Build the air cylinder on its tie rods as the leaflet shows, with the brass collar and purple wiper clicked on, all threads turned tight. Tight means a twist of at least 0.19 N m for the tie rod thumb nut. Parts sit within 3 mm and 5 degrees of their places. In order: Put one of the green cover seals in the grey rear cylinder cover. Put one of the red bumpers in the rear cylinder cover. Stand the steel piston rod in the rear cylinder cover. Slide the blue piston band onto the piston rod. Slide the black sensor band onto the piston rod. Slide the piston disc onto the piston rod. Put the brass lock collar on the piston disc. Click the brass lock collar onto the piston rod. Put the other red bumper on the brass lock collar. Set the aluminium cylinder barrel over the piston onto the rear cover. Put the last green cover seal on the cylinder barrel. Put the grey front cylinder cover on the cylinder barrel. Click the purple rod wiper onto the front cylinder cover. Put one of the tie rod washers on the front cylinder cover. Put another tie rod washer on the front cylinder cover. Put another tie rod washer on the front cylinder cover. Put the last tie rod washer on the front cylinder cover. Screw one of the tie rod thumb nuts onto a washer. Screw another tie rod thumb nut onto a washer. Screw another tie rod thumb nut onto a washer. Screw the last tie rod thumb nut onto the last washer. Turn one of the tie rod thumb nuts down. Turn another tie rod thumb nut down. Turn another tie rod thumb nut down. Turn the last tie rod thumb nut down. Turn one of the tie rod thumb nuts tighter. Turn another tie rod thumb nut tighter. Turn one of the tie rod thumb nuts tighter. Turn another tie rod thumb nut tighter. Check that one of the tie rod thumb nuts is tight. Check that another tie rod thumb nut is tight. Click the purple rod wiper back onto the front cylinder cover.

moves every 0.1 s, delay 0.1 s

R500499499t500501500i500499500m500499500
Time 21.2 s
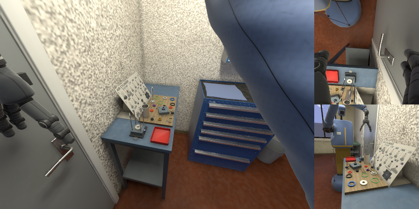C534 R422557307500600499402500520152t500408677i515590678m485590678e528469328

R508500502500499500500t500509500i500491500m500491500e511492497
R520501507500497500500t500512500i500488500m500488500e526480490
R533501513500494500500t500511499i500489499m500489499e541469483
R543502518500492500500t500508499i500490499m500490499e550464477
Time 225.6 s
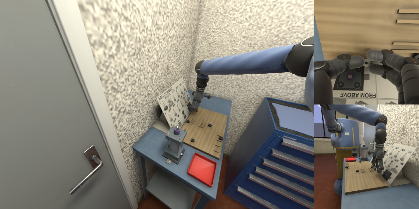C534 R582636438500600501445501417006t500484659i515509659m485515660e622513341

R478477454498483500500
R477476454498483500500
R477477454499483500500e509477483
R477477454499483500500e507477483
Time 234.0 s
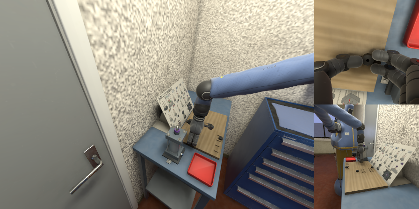C534 R561646371500600500454500411015t500481659i515518660m485518660e644508325

Rt500498499i500495500m500500499
Rt500498499i500495500
Ri500495500
Ri500495500
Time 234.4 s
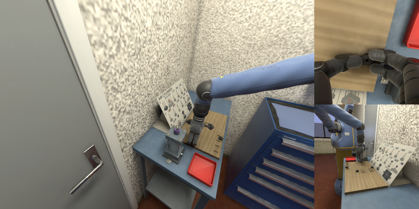C534 R561646371500600500454500411013t500480659i515512660m485518660e644508325

Ri500495500
Rt500504499i500499499m500498499
Rt500504500i500498500m500497500
Rt500501500m500500501
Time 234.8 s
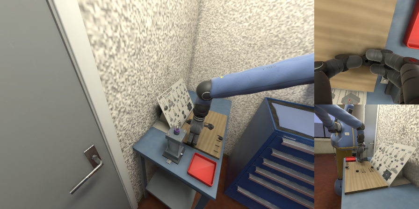C534 R561646371500600500454500411010t500480659i515508660m485518660e644508325

Rt500503498i500497499m500497499
Rt500506496i500496497m500495497
Rt500507496i500495497m500493496
Ri500497499
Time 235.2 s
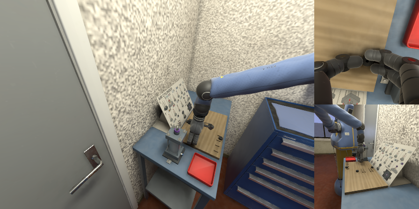C534 R561646371500600500454500411008t500482658i515504658m485519661e644508325

Rt500507497i500497499m500491496
hold
Rt500507497
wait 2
R498495499
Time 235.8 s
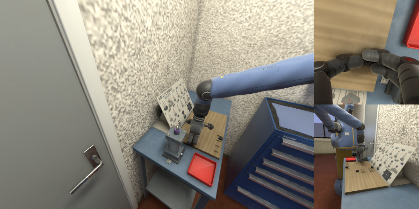C534 R561646371500600500454500411006t500482658i515501657m485519661e644508325

R498488499e501492496
R499472499t500507497i500498500m500489495e502483490
R499458499e503476485
R499449499e503473482
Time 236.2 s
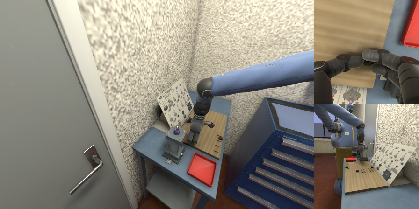C534 R561638370500600501454501411005t500483659i515501657m485520661e644501321

R499446499e502471481
R498445499e501472481
R496446499499503500500e498473483
R488453498499515500500e493478490
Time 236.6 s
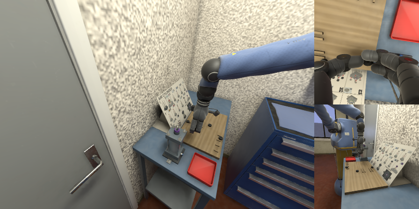C534 R560618371500600501454501411004t500483659i515500657m485520661e645491315

R478460497499527500500e488483499
R469468496500533500500e482489507
R463473495500534500500m500488494e479490510
R459477494500534500500e475489512
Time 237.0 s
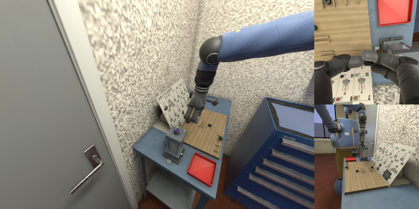C534 R553601370500600501427500431004t500483659i515500657m485520661e640483313

R457479494499534500500e468478508
R457484494499534500500e467480509
R457490494500533501500e472492513
R466500495500529501500e481505516
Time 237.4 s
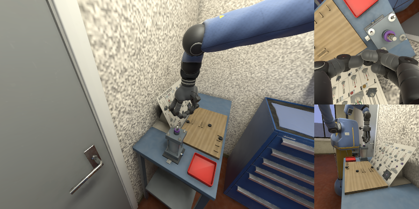C534 R536593368501600500403501475004t500483659i515500657m485520661e626475317

R477508496500522501500
R488508498500512501500
hold
hold
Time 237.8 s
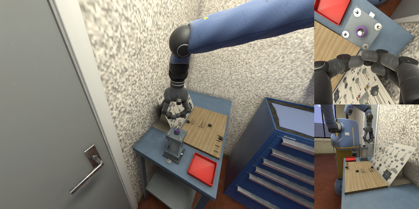C534 R525594366500600500400500507004t500483659i515500657m485520661e620476322

hold
hold
hold
R498499499
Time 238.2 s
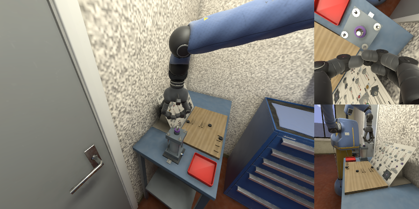C534 R525594366500600500400500507004t500483659i515500657m485520661e620477322

hold
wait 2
R503507493
R506515489
R505517491t500506497m500487493
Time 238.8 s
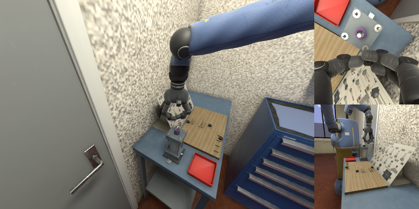C534 R526597365500600500400500507004t500483659i515500657m485520661e621477322

R501514496
R499510498
R498506499
hold
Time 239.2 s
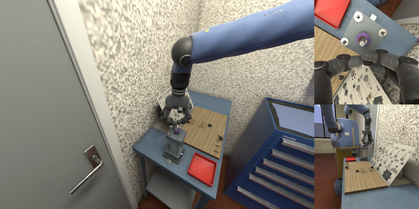C534 R527603363500600500400500507005t500482660i515500657m485519661e623481324

R499500499
hold
hold
R499503499t500509495i500499499m500487493e499501501
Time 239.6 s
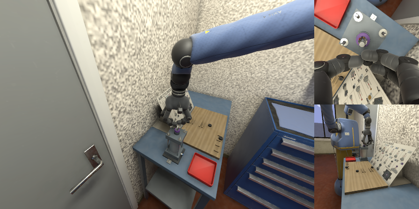C534 R527603363500600500400500507005t500482660i515500657m485519661e623482325

R499507499t500516491i500494496m500482489
R498506499t500520487i500490493m500478486
R499504499t500516490i500494496m500482490
Rt500505497i500501500m500493497
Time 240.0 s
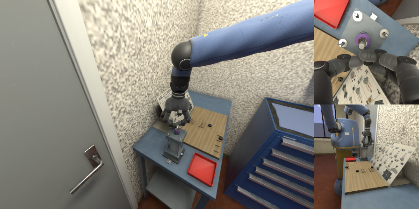C534 R527605363500600500400500507002t500483659i515496655m485520661e622482325

Rt500498501i500504502m500499500
Rt500497501i500505502m500502500
Rt500495500i500506501m500503500
Rt500495500i500506501m500505500
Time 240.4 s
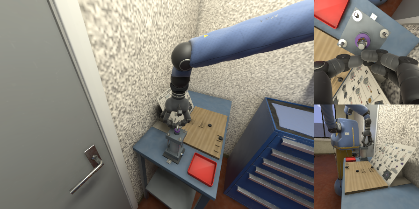C534 R527606363500600500400500507008t500480660i515501657m485521661e623483325

Rt500493499i500515501m500507499
Rt500497499i500520503m500503499
R498499500i500518503m500499499
Ri500510502m500497500
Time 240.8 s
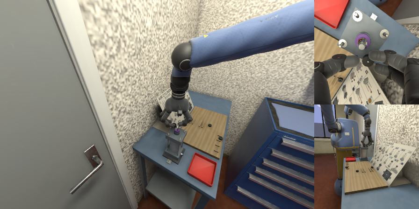C534 R527606363500600500400500507024t500475659i515517658m485526660e623483325

Ri500503501m500497500
hold
hold
R501488502500498500500
R505479507500494500500t500499500i500502500m500502500
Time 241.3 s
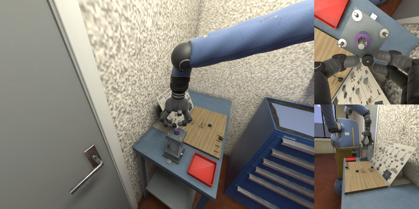C534 R527606363500600500400500507025t500475659i515522660m485523660e622483326

R514484520500487499500
R523498533500480499500e506500496
R528510541500477500500t500499500e506506500
R528516541500477500500e505509503
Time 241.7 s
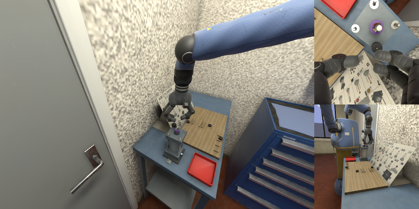C534 R533601372500600500401500489027t500475659i515524660m485524660e624480323

R527520539501477499500e503512507
R526522537501477499500e501512508
R525523536501477499500e500513509
R525525537501477499500e499515511
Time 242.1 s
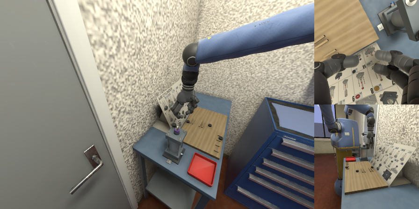C534 R545610388500600499410499457028t500474659i515524660m485525660e625484325

R525527536501477500500e497515512
R524529535501477500500
R522531533502478500500
R520532529502479499500e503532516
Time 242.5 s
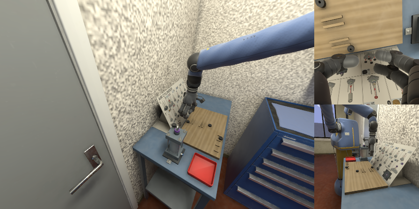C534 R558623406500600499433499426028t500474659i515524660m485525660e623492331

R514529520501482499500e504532515
R508524512501487499500
R502513505502493500500
hold
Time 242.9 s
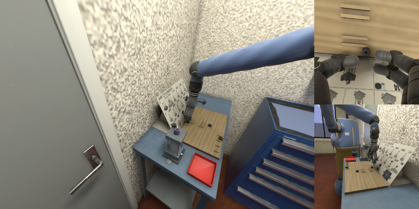C534 R564634413500600499450499413028t500474659i515524660m485525660e624500334

hold
R498498499500500499500
hold
R498503499
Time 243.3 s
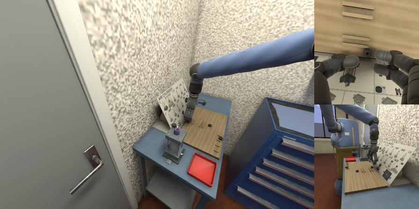C534 R564635414500600500452500412028t500474659i515524660m485525660e624501335

R498511499
R498517499
R498520499e507528508
R499517499e509527506
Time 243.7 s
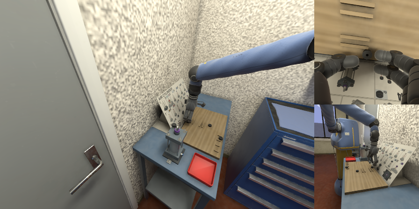C534 R563641414501600500452500412028t500474659i515524660m485525660e625507337

R500512499e506519504
R499505500
hold
hold
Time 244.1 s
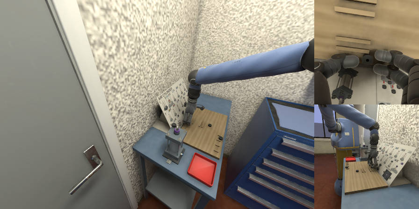C534 R563645414500600500452500412028t500474659i515524660m485525660e626511338

Rt500505500i500496500m500496500
R499499499i500495500m500495500
Rt500505500m500495500
Rt500503500i500495500m500495500
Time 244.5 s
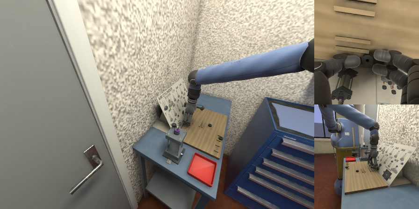C534 R563646414501600500452500412020t500478659i515521660m485521660e626511338

Rt500503500i500495500m500495500
Rt500503500i500495500m500495500
Rt500503500i500495500m500495500
Rt500499499i500495500m500500499
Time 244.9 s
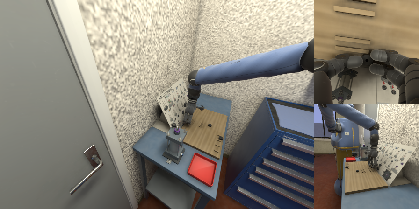C534 R563646414501600500452500412013t500481659i515516660m485517661e626511338

Rt500499499i500495500m500500499
Rt500502498i500499499m500497498
Rt500506498i500499499m500496499
Ri500499498
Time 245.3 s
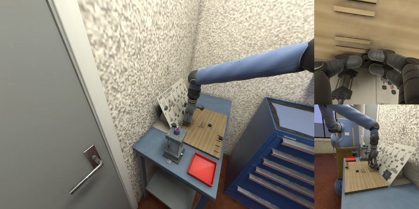C534 R563646414501600500452500412012t500480659i515512660m485516660e626511338

Rt500506497m500494498
hold
hold
hold
R499494499
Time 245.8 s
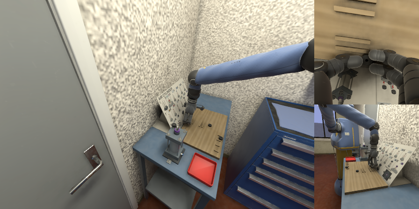C534 R563645414500600500452500412011t500481659i515513660m485517661e626511338

R499488498
R497473497500498500500
R495461494500497500500
R490452488500495500500i500497498m500493496e499472488
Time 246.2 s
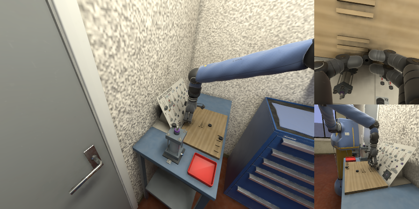C534 R563641413500600500453500412011t500481659i515513660m485517661e627508336

R486453481500494500500e498470487
R481456475500494500500t500506497m500492496
R478460470499494500500t500507497i500496498
R475464467499494499500t500508496
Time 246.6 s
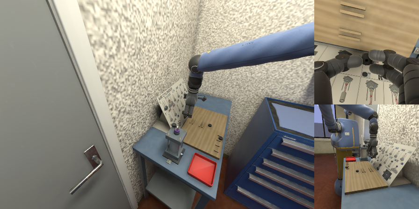C534 R558622407500600501460501408011t500481659i515513660m485516661e627495330

R474467465499494499500
R472470463499493500500m500491495e496479489
R472472462499493500500e495480489
R470475461499494500500e494483491
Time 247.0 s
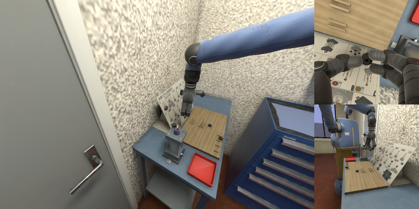C534 R548608392501600501469501405011t500481659i515513660m485516661e627485325

R470477460499494500500e494485493
R470478460499494500500e494485493
R469481459499494500500e492486494
R468484458498494500500e491488496
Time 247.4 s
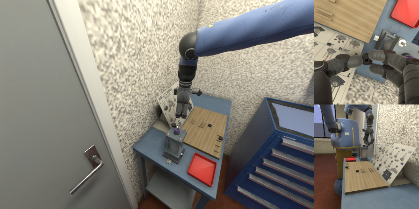C534 R536598376501600501478501403011t500481659i515513660m485516661e624477320

R468486457498494500500e490490498
R468490458499494500500e490492500
R470495460499494500500e489494502
R476503468499495501500e491499505
